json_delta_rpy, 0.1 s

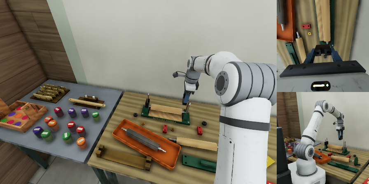R 640 185 217, -1 0 -100, 98 22 -1, 52. Camera 0 188 728, 70 34 -63, 44 -90 0

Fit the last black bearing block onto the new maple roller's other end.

{"arm": {"position": {"x": 9.8, "y": -8.7, "z": 3.3}, "grip": 0.38}}
